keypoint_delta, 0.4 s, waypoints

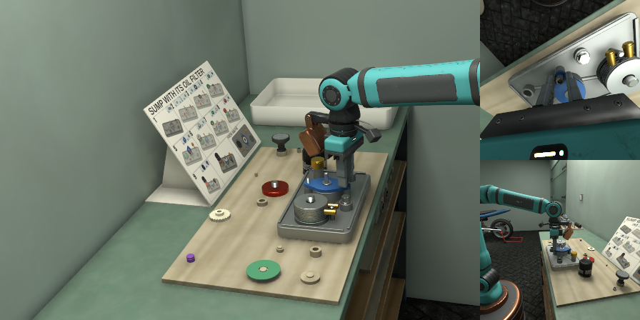R 185 697 1389, 0 100 0, -56 0 -83, 23. Camera 788, -4 41 91, 100 10 0

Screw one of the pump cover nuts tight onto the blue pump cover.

R500500500457501504544501498
